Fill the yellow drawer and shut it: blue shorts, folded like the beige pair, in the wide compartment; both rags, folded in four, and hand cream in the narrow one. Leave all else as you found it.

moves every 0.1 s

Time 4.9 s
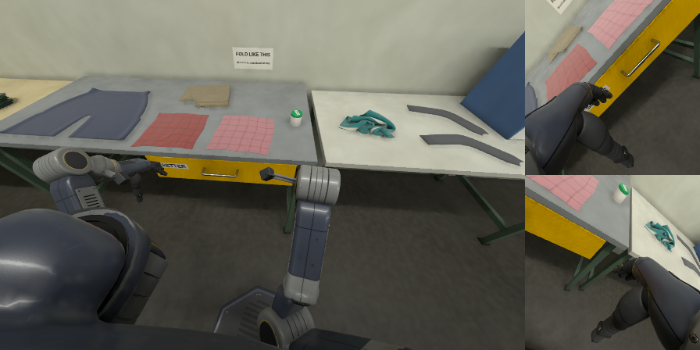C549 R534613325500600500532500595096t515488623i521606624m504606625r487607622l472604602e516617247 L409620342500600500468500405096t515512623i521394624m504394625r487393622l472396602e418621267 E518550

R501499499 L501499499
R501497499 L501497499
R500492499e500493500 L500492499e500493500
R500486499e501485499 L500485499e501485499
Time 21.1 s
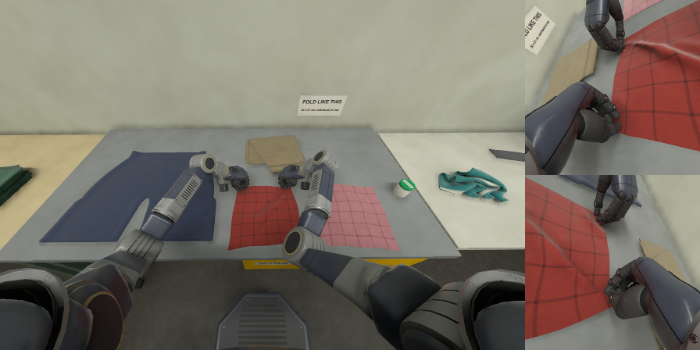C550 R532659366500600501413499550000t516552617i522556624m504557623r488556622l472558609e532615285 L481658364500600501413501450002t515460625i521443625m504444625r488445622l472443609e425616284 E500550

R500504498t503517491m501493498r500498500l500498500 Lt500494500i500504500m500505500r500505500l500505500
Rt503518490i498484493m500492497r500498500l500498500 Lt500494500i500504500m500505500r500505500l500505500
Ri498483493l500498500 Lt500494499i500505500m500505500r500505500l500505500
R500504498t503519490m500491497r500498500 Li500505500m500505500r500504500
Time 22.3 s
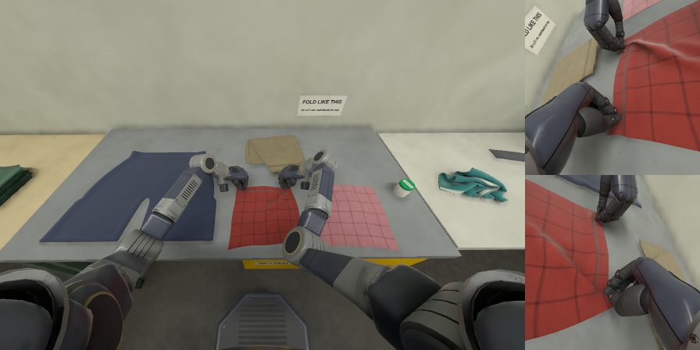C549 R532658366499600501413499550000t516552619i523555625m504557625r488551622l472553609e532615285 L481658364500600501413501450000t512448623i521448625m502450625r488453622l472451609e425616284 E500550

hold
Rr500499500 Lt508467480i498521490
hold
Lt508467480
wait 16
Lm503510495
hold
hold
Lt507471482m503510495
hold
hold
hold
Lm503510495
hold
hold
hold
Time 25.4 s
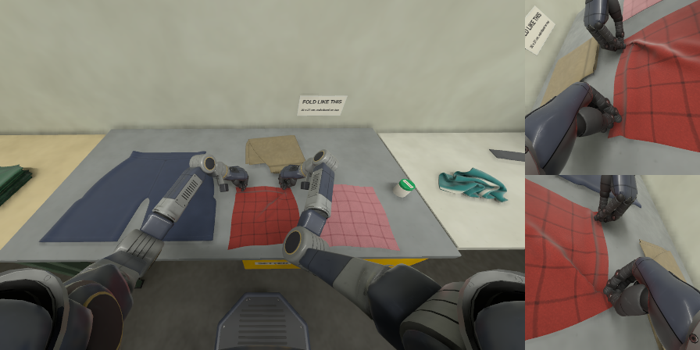C549 R532658366499600501413499550000t517552619i523555625m504557625r488550622l472553609e532615285 L481658364500600501413501450000t513443621i522450625m502451625r488453622l472451609e425616284 E500550

hold
hold
hold
hold
hold
hold
hold
hold
hold
hold
hold
hold
hold
hold
hold
Lm503509495
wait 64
R501502498 L500499499
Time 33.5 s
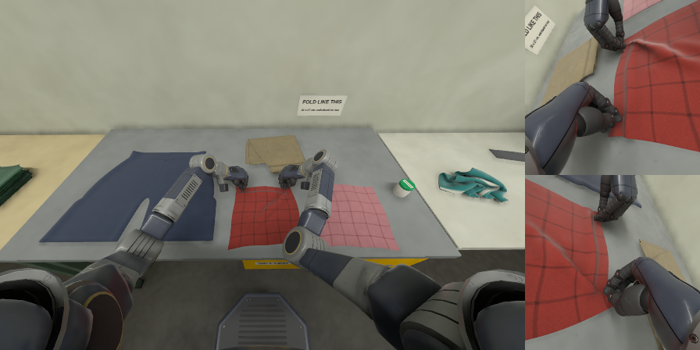C550 R532658366499600501413499550000t517552619i523555625m504557625r488550622l472553609e532615285 L481658364500600501413501450000t515443621i522450625m505452625r488453622l472451609e425616284 E500550

R501498497 L500496498
R501493497m500489495 L500491497
R500488496 L501487496m500510494
R500486496500500499500t504521487 L501486496500499500500
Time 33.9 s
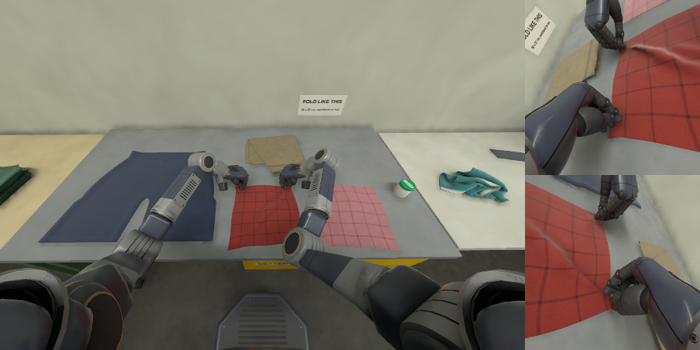C550 R532655364500600500413500550000t515554618i523555625m504552623r488550622l472553609e531615283 L481655363500600500413500450000t515443621i523450625m505452625r488453622l472451609e425615283 E500550

R500487496i496480491m501493497l501499500 L500488496
R500490498 L500491497t500514503i498500500m499498500r500496500l501497500
Rr500499500 Lt499514503i499499501m498498501
Lt499514502i500500501l500497500
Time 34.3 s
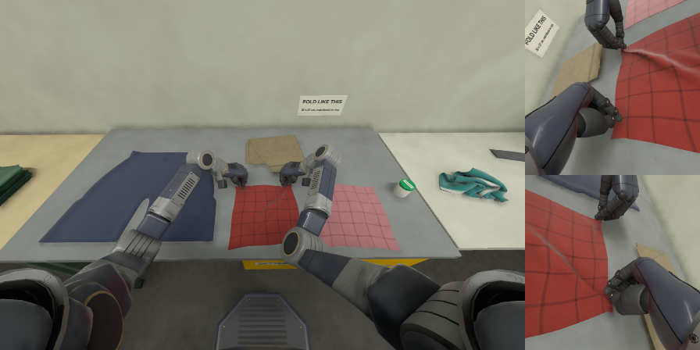C550 R532652364501600500413501550000t515555618i523555625m504551624r488550622l473552609e531615284 L481651362500600500414500449000t514445620i522449626m504452625r488450622l473448609e424615283 E500550

Ri497479490r500501500l500501500 L500499499t499506500i500503499m499499501
Rt504519489i497480491 Lt499509501i501500500m499498501
Rt503511493i498485494m500496498 Lt499507501
Rt502506496i500487496m500498499 Lt498507501i501498501
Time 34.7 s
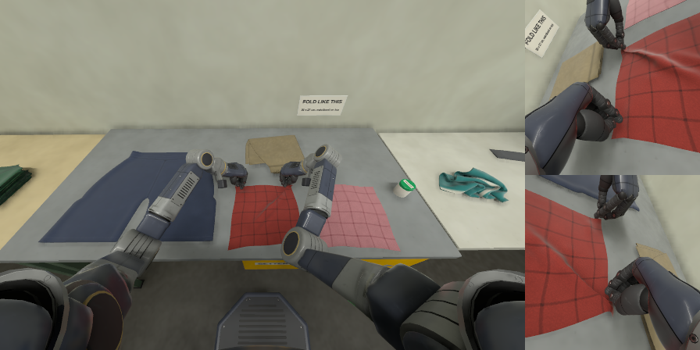C550 R532652364501600500413501550000t514554619i521556626m504551624r488551622l473552609e531615284 L481651362500600500414500449000t514448619i523452625m503453624r488449622l472447609e424615283 E500550

R500498498500502500500t501502497i500490497m500499499r500501500l500501500 L501499498500498500500t498508502i502497501m499496502r500499500l500499500
R501497496500504500500t500492501i500497499m500503500r500504500l500504500 L501498496500496500500t497512502i502494501m499494502r500497500l500497500
R502497493500506500500t499480504i500506501m499509502r500508500l500508500 L500497494500493500500t497519503i502487503m498489503r500493500l501494500
R502497492500508500500i500505501m499508502r500506500l500506500 L500497492500491500500t497514503i503488503m498490503r500496500l500496500
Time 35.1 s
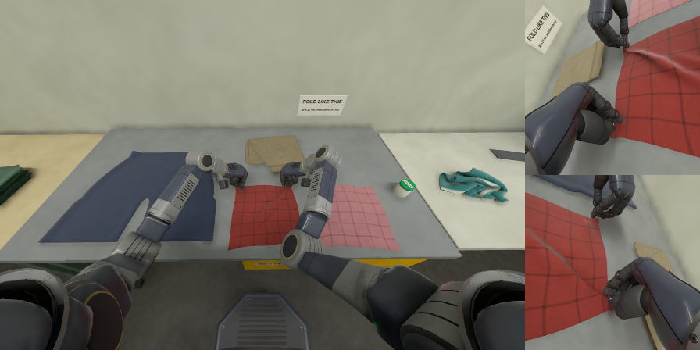C550 R532651362501600500416501554000t515547619i523556626m503554624r488555622l473556609e530616282 L481651361500600500417500444000t514451617i523452625m503452624r488446622l472444609e424616281 E500550

R502497492500509500500t499480503i500511501m500511501r500509500l501507500 L500497491500490500500t497522503i503483504m499485503r500494500l500491500
R503497491500509500500t500492501i500505500m501504500r500505500l500505500 L500497491500490500500t500506501i500493501m499495500r500498500l500497500
R503497491500509500500t500491501i499509500m501509501r500509500l500508500 L500497491500490500500t501510501i499490500m501490500r500493500l500492500
R502497491500509500500t501497501i499503500m501503501r500504500 L500498490500490500500t502501502i498497500m500498500r500496500l500498500
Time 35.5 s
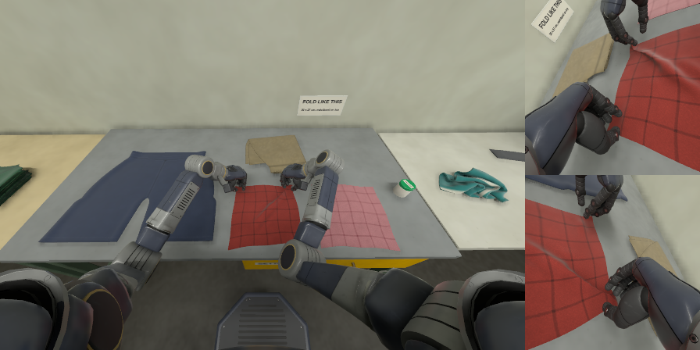C550 R533650359501600500424500565021t514528623i522565627m504564625r488564622l473565609e528619277 L480650358501600500426500432015t511469621i525439628m501439627r488440622l472437609e425620276 E500550

R502498491500509500500t501492501i499508499m500509500r500509500l500510500 L500498490500490501500t502508502i499491500m499491501r500489500l500491500
R502499491500510500500t501498501i500502500m500502500r500503500l500504500 L500498490500490501500t502500501i499497499m501499499r500497500l500498500
R502499491500510500500t500492501i500508500m500509500r500509500l500509500 L500498491500490500500t501508501i498492498m501491500r500495500l500491500
R502498490500509500500t500498501i500502500m500502500r500502500l500502500 L501499490500490500500t501500500i498500498m500500499r500501500l501500500
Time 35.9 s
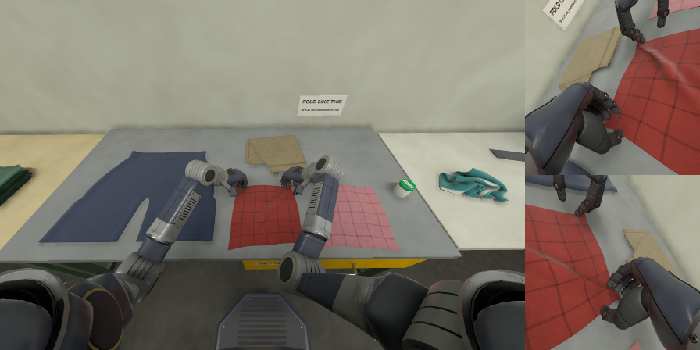C550 R534649356501600500433500575033t515523624i522571626m504570626r488570622l473572609e528621270 L480649354500600500436500423026t513473623i523433628m502433627r487433622l472431609e427623271 E500550

R502498490500509500500t500492501i499508499m500509500r500509500l500509500 L501499490500490500500t501508501i499493499m501493500r500492500l500492500
R502500490500509500500t501500500i499500499m500501500r500501500l500501500 L500499490500490500500t501501500i500499499m501499499r500496500l500499500
R502500491500509500500t501492500i499508500m500508500r500508500l500508500e498504487 L500499490500490500500t500509501i500490500m501491500r500489500l500490500
R502499491500509500500t500499500i500501500m500500499r500501500l500501500e498503487 L500499489500490500500t500501500i500499500m501499499r500498500l500497500
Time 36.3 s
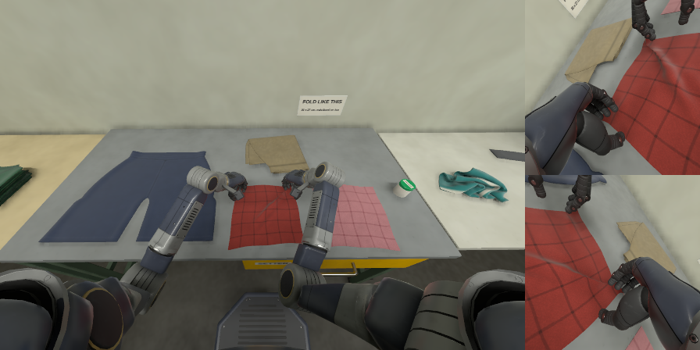C550 R535649352500600500446500584045t515517625i521577626m504577626r488577622l473580610e528624264 L480649350501600500450500413038t514480624i522427626m503426626r487426622l472424610e430627266 E500550

R501499490500509500500t500491500i500508500m500509500r500509500l500508500e500504486 L500500489500490501500t501509501i499491500m501492499r500491500l500491500
R502500490500509500500t500499500i500501500m500501500r500501500l500504500e502505486 L501500489500489501500t501501500i499500499m501499499r500499500l500494500
R501500490500509500500t500491500i500509500m500509500r500509500l501505499e502505486 L501500489500490500500t501509500i499491499m500491499r500491500l500493500
R502500490500509500500t500498500i500502500m500502500r500502500l500501499 L501499489500490500500t500501500i500499500m500499500r500499500l501498500
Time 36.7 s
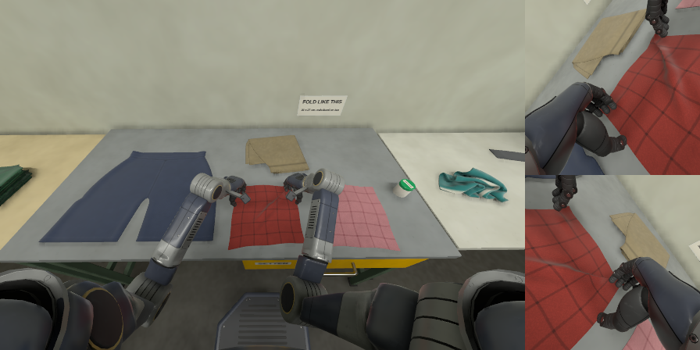C550 R535649348500600500458500591058t515511625i521583626m504583626r488584622l473587610e528626258 L480649346500600500465500406050t515486624i521421625m504420625r487420622l472414610e434629260 E500550

R501501489500509500500t500492500i500508500m500508500r500508500l500505499 L500500488500490500500t500509500i500491500m500491500r500491500l500495499
R501502488500509500500t500496500i500503500m500504500r500503500l500502500 L501502486500490500500t500502500i500499500m500498500r500499500l500500499
R501503487500509500500t500494500i500506500m500506500r500506499l500503499 L501503486500490501500t500510500i500491500m500491500r500491500l500495499
R502503487500509500500t500495499i500504499m500504499l500504498 L501503486500490501500t500502500i500498500m500499500r500498500l500499500
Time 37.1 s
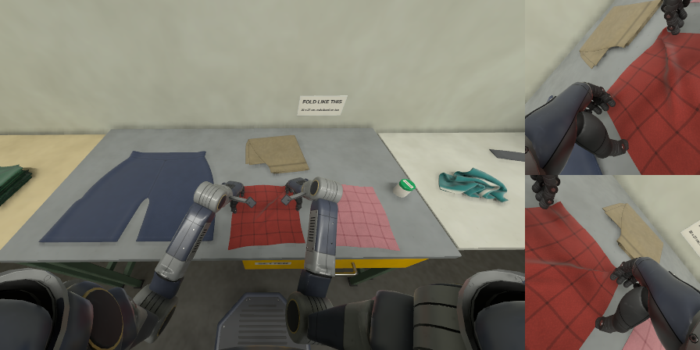C550 R535650344500600500471500596071t515504625i521590626m504590626r488591622l473590609e532629250 L480650340500600500480500402064t515492624i521414626m504414625r487413622l472411609e438631254 E500550

R501504488500509500500m500504500r500504500l500505498 L500504488500490500500t500508500i500492500m500493500r500492499l501496499
R501506490500509500500t500497500i500502500 L500506489500490500500t500503500i500497500m500497500r500497499l500498499
R501508493500507500500 L500508491500492500500t500505500i500495500m500495500r500495500l500495498
R501510495500505500500i500501500 L501510494500494500500
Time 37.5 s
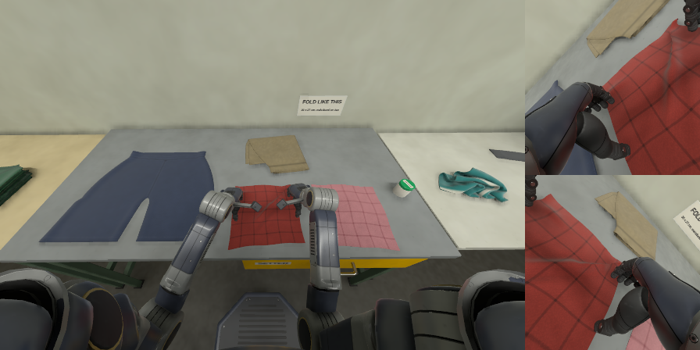C550 R536652340500600500483500599080t515499624i521594626m504594626r488595622l473594607e538631244 L480652336500600500494500400076t515499624i521407626m504408625r487407621l473408608e443633247 E500550

R500512496500503500500 L500512497
R499513497e508502494 L500513497
R500508498 L500509498
hold
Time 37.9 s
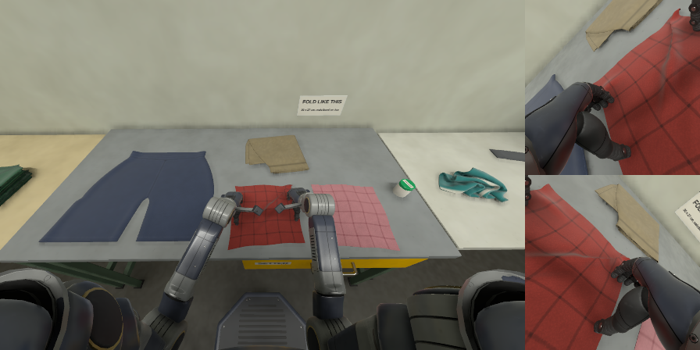C550 R536657339500600500486500599080t515499625i521594625m504594626r488595622l473594607e542632241 L480657335500600500497500400080t515501624i521406626m504406625r487405622l473406607e446633243 E500550

R500500499
hold
hold
R500501499 L500501499
R500503499 L500502499
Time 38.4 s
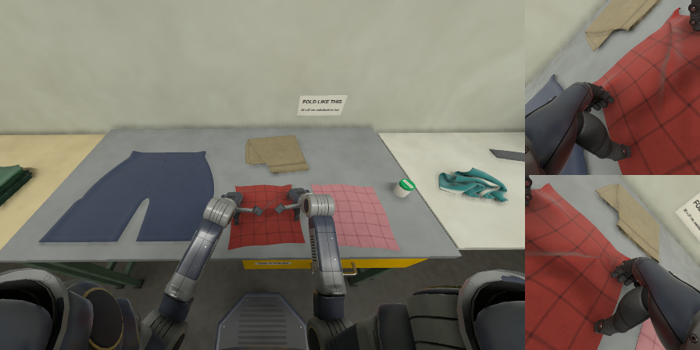C550 R536658339500600500486500599080t515499625i521594625m504594626r488595622l473594607e542632241 L480658335500600500496500400080t515501624i521406626m504406625r487405622l473406607e446633243 E500550

R501503499 L500503499
R501502499 L500502499
hold
R500502499 L500502499
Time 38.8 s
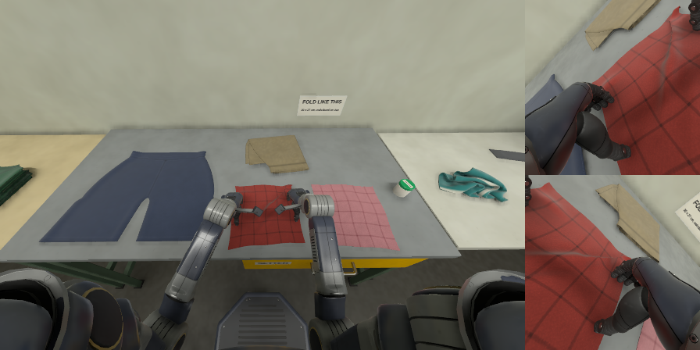C549 R536658339500600501486499599080t515499625i521594625m504594625r488595622l473594607e543632241 L480658335500600501496501400080t515501624i521406626m504406625r487405622l473406607e446633243 E500550

R500503499 Lm500499500
hold
hold
Rt500501500i500497500m500497500r500498500l500497501 Lt500498500i500501500m500503501r500502500l500503501
Rt500510500i500489500m500489500r500490500l500489502 L500502500t500490500i500510500m500511501r500510500l500511502
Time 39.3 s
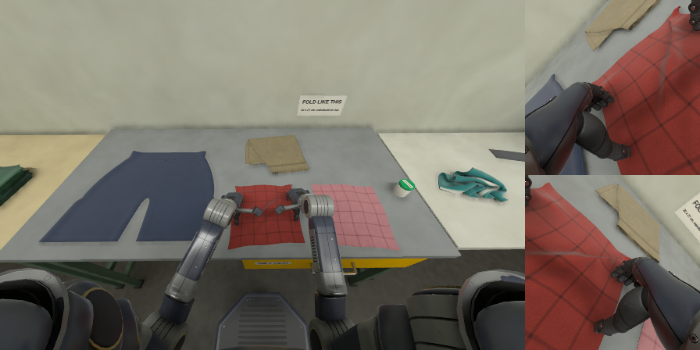C549 R536658339500600501486499599080t515499625i521594625m504594625r488594622l473593608e543632241 L480658336500600501496501400080t515500624i521406626m504406625r487405622l473407608e447633242 E500550

Rt500511500i500488500m500488500r500489500l500488501 Lt500488500i500511500m500512500r500511500l499512501
Rt500511500i500488500m500488501r500489500l499491500 Lt500489500i500510500m500512500r500511500l499509500
R501502499t501511500i500488500m500488500r500488500l499495498 L501502498t500489500i500511500m500512500r500512500
Rt501511500i500488500m500488500r500488500l499492499 Lt500489500i500511500m500512500r500512500l500508499
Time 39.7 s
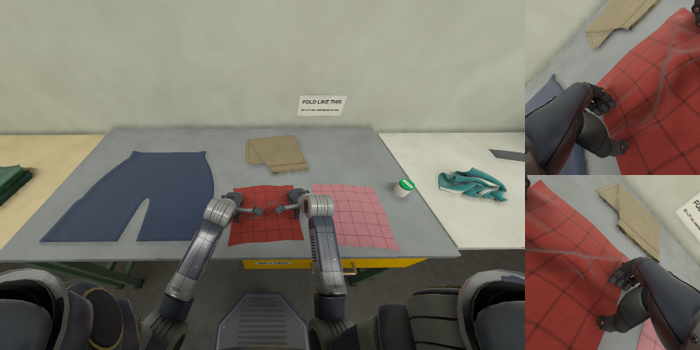C549 R536658339500600501486500599056t514509625i521578625m504580625r488580622l473579609e543632241 L480658336500600501497501400056t515490624i521419626m504419625r487420622l472421610e446633243 E500550

Rt501511500i500488500m500488500r500488500l500489500 Lt500489500i500512500m500512500r500512500l500510500
Rt500511500i500495500m500488500l500495500 Lt500490500i500513500m500512500r500511500l500510500
Rt500511500i500494500m500495500r500494500l500495500 Lt501490500i500507500m500505500r500506500l500505500
R500502500t500512500m500496500r500496500 Lt501490500i500506499m500505500r500504500l500503500
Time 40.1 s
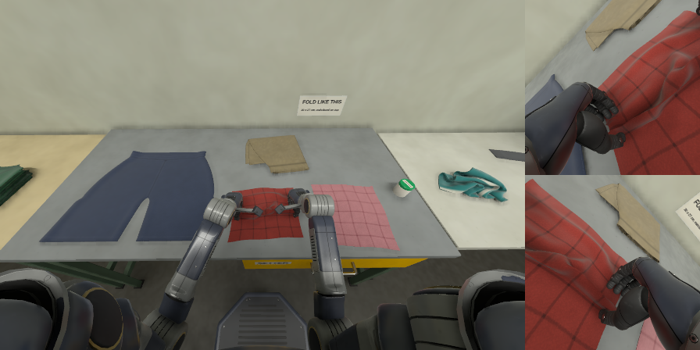C549 R536658339500600500486500599034t514518625i521568626m504567625r488568622l472570609e543632241 L480658336500600501497501400031t515479625i521433626m504433625r487434622l472432610e446633243 E500550

Rt501504499r500494500l500494500 Lt501489498i500509498m500504499r500506500l500506500
R500502500t502519495i500489497m500492498r500492500l500492500 Lt503474492i499517495m500509497r500507500l500507500
Rt504531489i499482494m501489497r500493500l500493500 L500502500t503468488i499519494m500510497r500507500l500507500
Rt503528490m501490497 Lt502480492i500512496r500505499
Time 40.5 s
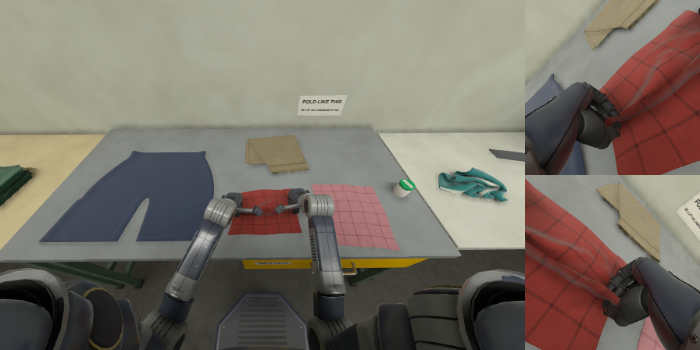C549 R536658339500600500486500599014t516532622i521559624m504561624r488560622l472562609e543632241 L480659335500600500497500400005t516462621i520444623m504440623r487440622l472438610e446633243 E500550

Rt501514495i500492497r500496500l501496500 Lt501493497i500507498m500503500r500504499l500504500
Rt500506498i500494499m500497500r500496500l501496500 L501502498t500498500i500505500r500504500l500503500
R500501499t500501500i500496500r500496500l500496500 Lt500502501i500504500m500501501l501503500
Rt499498502i500497501m500498501r500497499l500497500 Lt500502502i500503500r500503500l501503500
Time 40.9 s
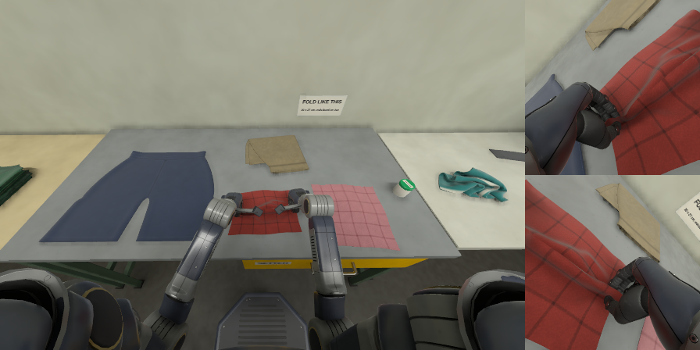C549 R536658339500600500486500599002t516539621i521555624m505556624r488555622l472556609e543632241 L480658335500600501497501400003t516462622i521446624m504443624r487446622l472444610e447633242 E500550

Rt499497502i500498500r500497499l500497500 Lt499502501i500502500m500501501r500503500l500503500
Rt499497502r500497500l500497500 Lt499502501i500501500
Ri500499500m499498500r500497500l500497500 Lt499503501r500502500l500502500
Rt500497501i500500501m499499501 Li500500501
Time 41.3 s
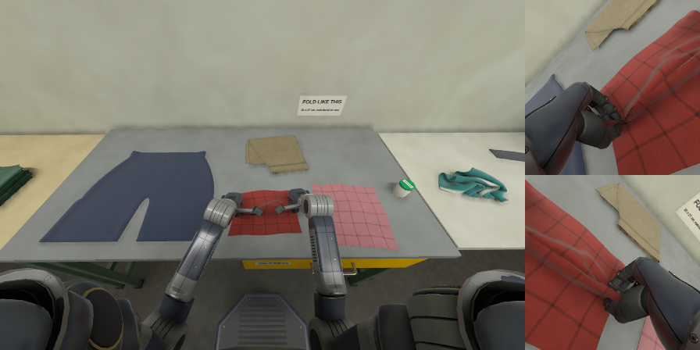C549 R536658339500600500486500599003t515537623i521554624m504555624r488551622l472553609e543632240 L480658335500600501497501400004t516465623i521447624m504444624r487449622l472447610e446633242 E500550

Lt500503501
Rr500499500l500499500 Lr500501500
Rm500499500r500498500l500498500 L500503499l500501500
Lr500501500
Rt500498501
Lt499500500m500501500
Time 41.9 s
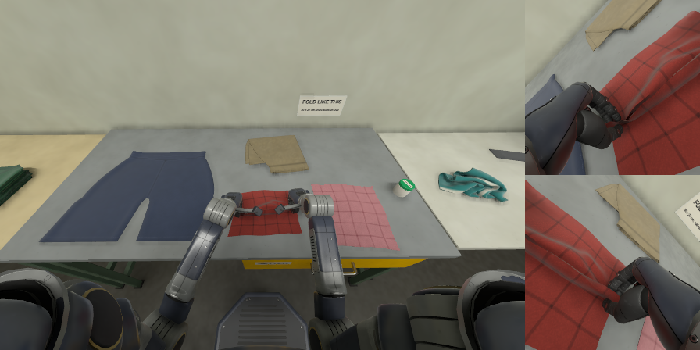C549 R536658339500600500486500599003t515535624i521553625m504553625r488548621l472550609e543632241 L480658336500600501497501400006t515467624i521447625m504444624r487450622l472448610e446633243 E500550

Rt500505499i500497499m500498500 Lt500494499i500503499m500502500
Rt501511497i500493498m501496499 Lt501488496i500506497m500504499
Rt502517494i499490496m501495498 Lt502482494i499509496m500505498r500501500l500501500
Ri499490496m501495498r500499500l500499500 Li499510496m500505498
Rt501517494
Lt502484494r500501500
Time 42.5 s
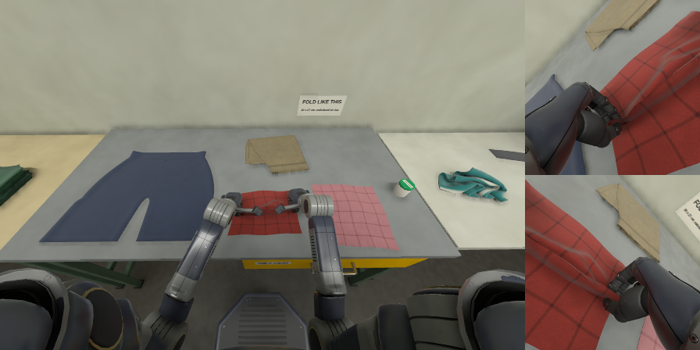C549 R536658339500600500486500599001t516536624i520552625m505552625r488547621l472549609e543632241 L480658336500600501497501400001t515463623i521448625m504447624r487452622l472449610e446633243 E500550

Ri500490496m500494498 Ll500501500
hold
Rt502518493 Lm501505498
Ri499489496 Li499511496
Lt502483494r500501500
hold
Ll500501500
Rm500494497 Lm500505498
R501500499 L500501499i499511496
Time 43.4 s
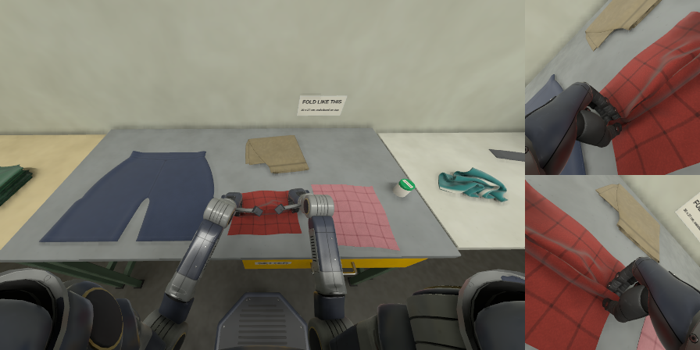C549 R536658339500600501486500599001t516536624i522552625m504552625r488547621l472549609e543632241 L480658336500600501497501400000t515463623i521448625m504447625r487453622l472451610e446633243 E500550

R501497498 L501497499
R500492498t501519493 L500492499t502482494m500505498
R500487498 L500487499i500512495
R500484497500501501500 L500485500500501501500m501505498
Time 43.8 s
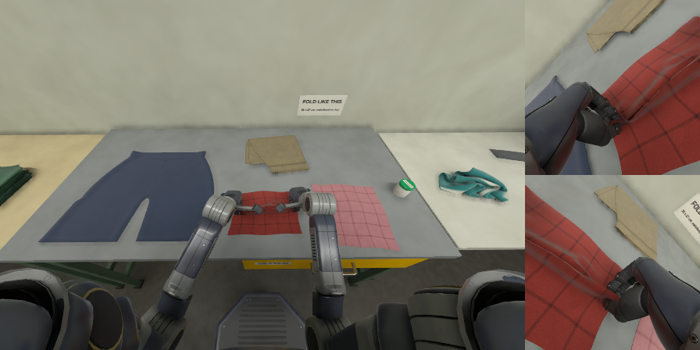C550 R536654338500600500486500599001t516536624i522552625m504552625r488547621l472549609e541632241 L480654335500600500496500400000t516463624i521448626m504448625r487453622l472451610e445633245 E500550

R500484497i498489496 L500484500t502481493m501506498
R500486498 L500485500499501500500
R500487498 L500487500
R500490498t502520493m501493498 L500490500m500506497
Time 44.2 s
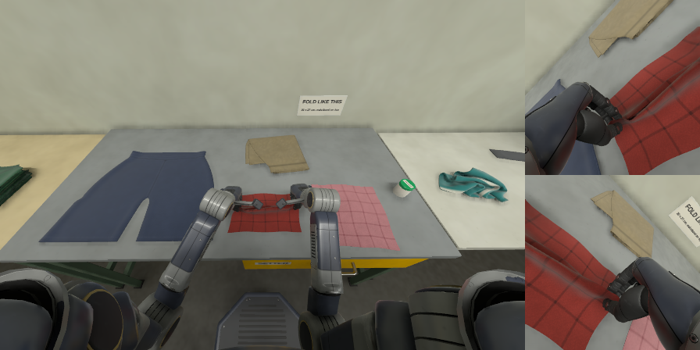C550 R536648338500600500487500599001t515535624i520551625m504551625r488547621l472549609e538631243 L480648336500600499495499400000t516463624i522449626m504448625r487453622l472451610e441632250 E500550

R500493498500501500500 L500492500i497513495
R500496498i500488496
R500498499t502521492i500488495 L500498499i498513495
Rm500493497 Li500513495
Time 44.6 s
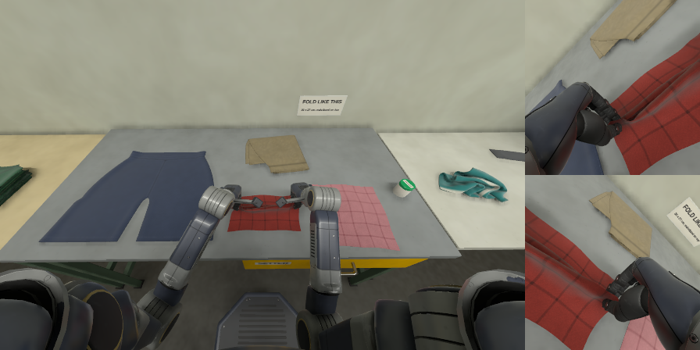C550 R536647338499600500488500599001t516535624i521551626m505551626r488547621l472549609e536631244 L480647336500600499495499400000t515463624i520449626m504449625r487453622l472451610e441632252 E500550

Rt502522492i499488495 Lt502480493
hold
Lt502479492m501506498
Li498513495
hold
Li499514495m500507497
Lt502478492
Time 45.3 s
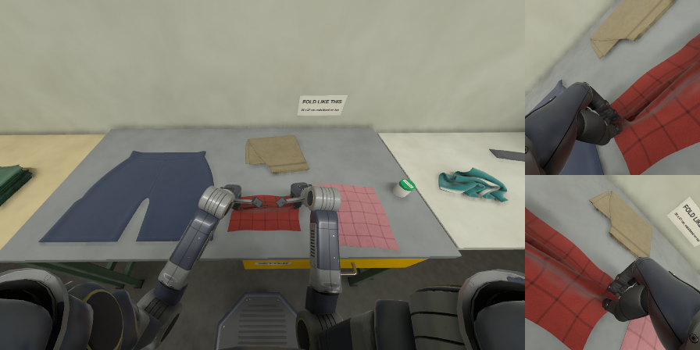C550 R536647338500600500488500599001t516535624i521551626m504550626r488547621l472549609e536631244 L480647336500600499495499400000t516464625i520449626m504449626r487453622l472451610e441632252 E500550

hold
Lm501507497
Li496514494
R500497499 L500497499t501478491
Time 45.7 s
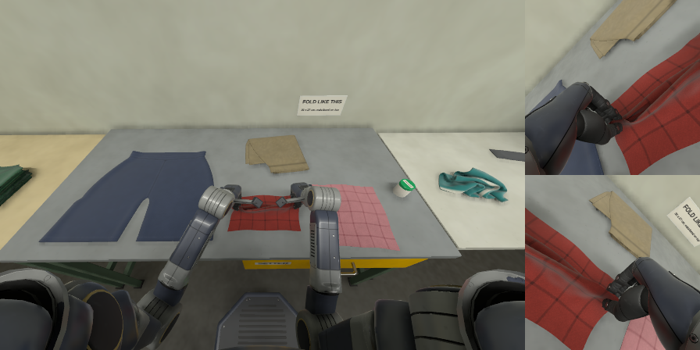C550 R536647338500600500488500599001t516535624i521551626m504550626r488547621l472549609e536631244 L480647336500600499495499400000t515463625i520449626m504450626r487453622l472451610e441632252 E500550

R500492499 L500493499
R500487500 L500487501
R501482501 L499482503500501500500
R500480502500501499500 L499480504
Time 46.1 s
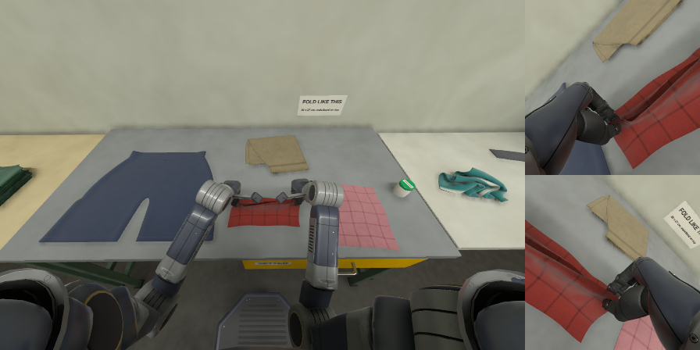C550 R536641338500600500488500599001t516535624i521551626m504550626r488547621l472549609e532629247 L480641337500600499494499400000t514463624i517449626m504449626r487453622l472451610e438631257 E500550

R500481504e479490515 L499481505501501500500
R501482505 L500482507
R501483506500501500500 L500483509500501500500
R501485508 L499484510500501500500
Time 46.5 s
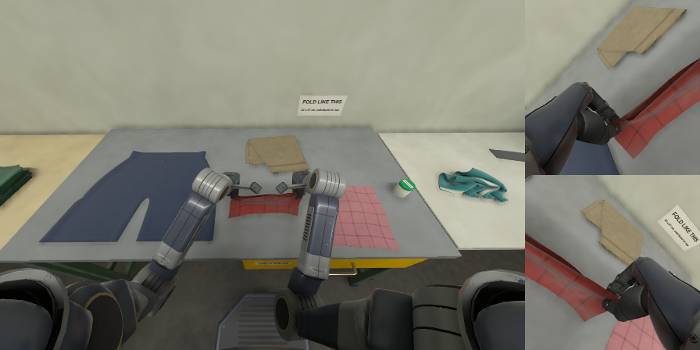C550 R536633341500600500489500599001t516535624i521551626m504550626r488547621l472549609e524625253 L480634341500600500493500400000t514463624i517449626m504449626r487453622l472451610e435628266 E500550

R501487510500501500500 L500487511500501500500
R500490510 L500490511500501500500
R500493508500501500500 L500493508e494493513
R501495505 L500495505
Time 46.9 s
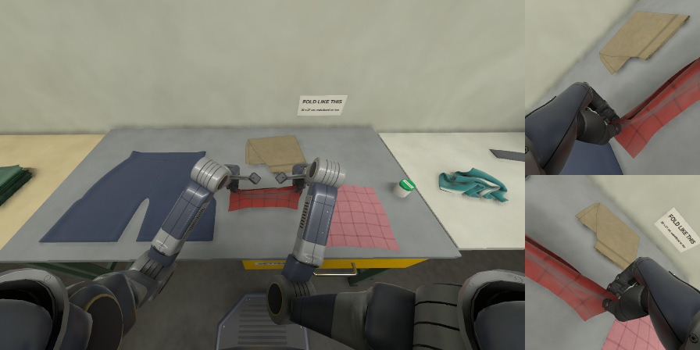C550 R536630345500600500491500600001t516535624i521551626m504550626r488547621l472549609e520622259 L479630345500600500492500400000t514463624i517449626m504449626r487453622l472451610e433625273 E500550

hold
hold
hold
hold
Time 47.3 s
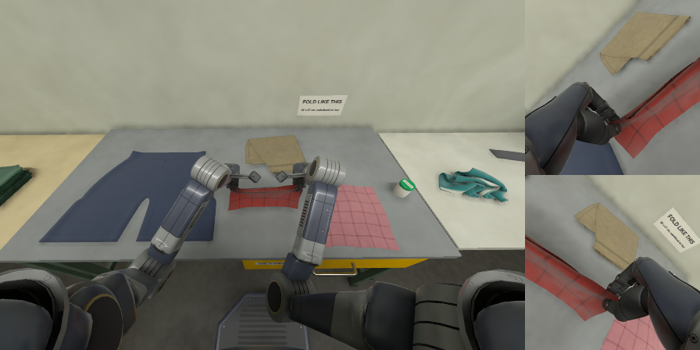C550 R536629345500600500491500600001t516535624i521551626m504550626r488547621l472549609e520621260 L480629345500600500492500400000t514463624i517449626m504449626r487453622l472451610e433624274 E500550

hold
hold
hold
hold
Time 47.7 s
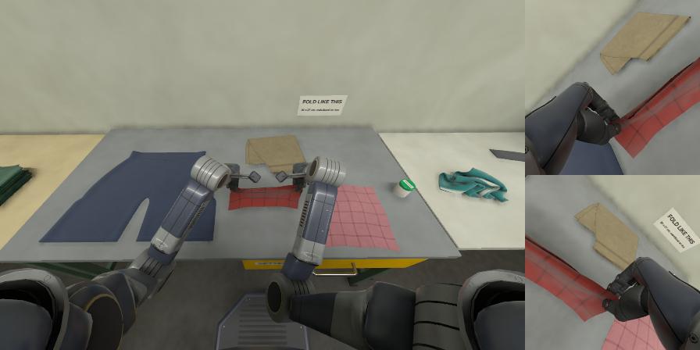C550 R536629345500600500491500600001t516535624i521551626m504550626r488547621l472549609e520621260 L480629345500600500492500400000t514463624i517449626m504449626r487453622l472451610e433624274 E500550

hold
hold
hold
hold
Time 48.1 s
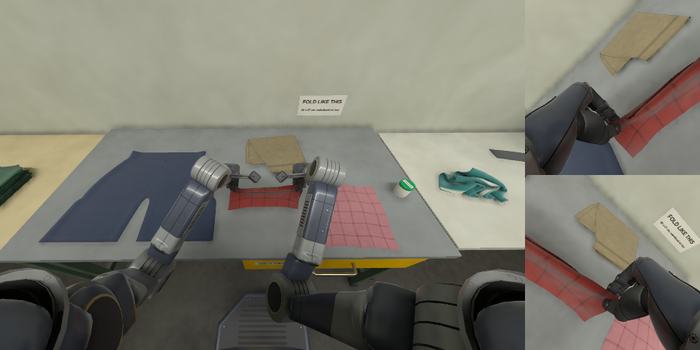C550 R536629345500600500491500600001t516535624i521551626m504550626r488547621l472549609e520621260 L480629345500600500492500400000t514463624i517449626m504449626r487453622l472451610e433624274 E500550

hold
hold
hold
hold
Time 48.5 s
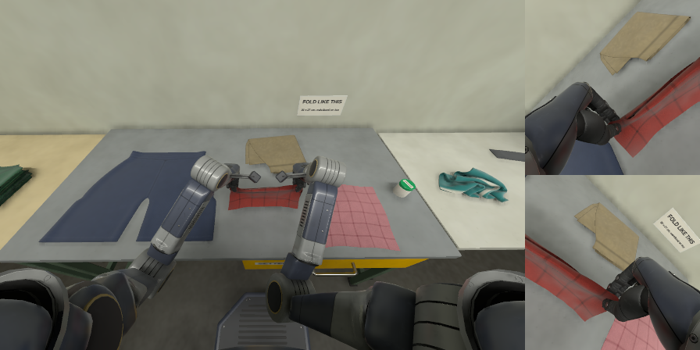C550 R536629345500600500491500600001t516535624i521551626m504550626r488547621l472549609e520621260 L480629345500600500492500400000t514463624i517449626m504449626r487453622l472451610e433624274 E500550

hold
Le506503497
Le515507494
Le520508492
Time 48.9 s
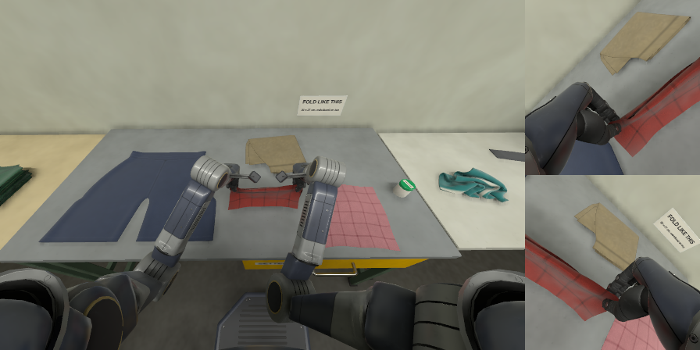C550 R536629345500600500491500600001t516535624i521551626m504550626r488547621l472549609e520621260 L480629345500600500492500400000t514463624i517449626m504449626r487453622l472451610e436625273 E500550

Le521508492
Le520507493
L500500499e519505493
R500499499 Le518504493
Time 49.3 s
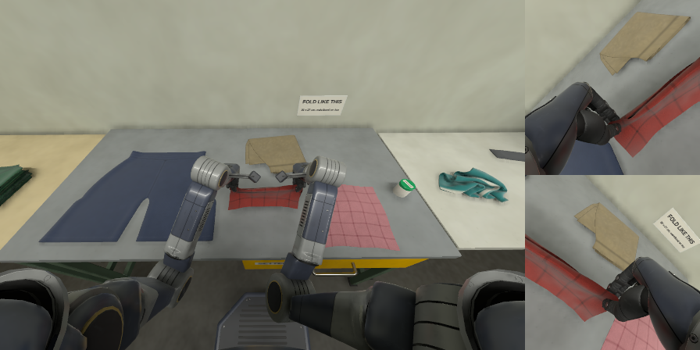C550 R536629346500600500491500600001t516535624i521551626m504550626r488547621l472549609e520621260 L479630345500600500492500400000t514463624i517449626m504449626r487453622l472451610e445628269 E500550

Le518504494
Le517503495
Le517502495
Le517501495
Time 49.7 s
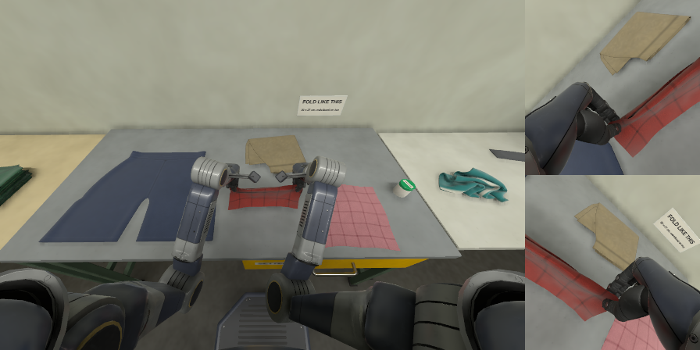C550 R536629345500600500491500600001t516535624i521551626m504550626r488547621l472549609e520621260 L479630345500600500492500400000t514463624i517449626m504449626r487453622l472451610e452629267 E500550

Le516501495
R500500499501500500500 L500499500501500500500e514501496
R500500502503500500500 L500499502503500500500e507502495
R500499504505500500500 L500499504506500500500
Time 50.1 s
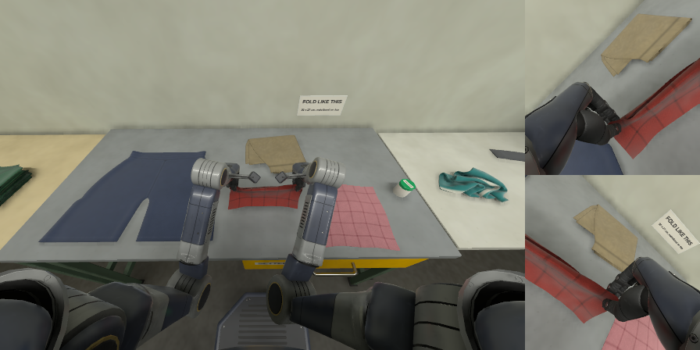C550 R536629347500600503491497600001t516535624i521551626m504550626r488547621l472549609e520622260 L479629346500600503492503400000t514463624i517449626m504449626r487453622l472451610e458630265 E500550

R500500505509500500500 L500500505509500500500
R500501505512500500500 L500501505511500500500
R500502504512500501500 L500501504512500500500
R501502502512500501500i499487495 L501502502513500500500
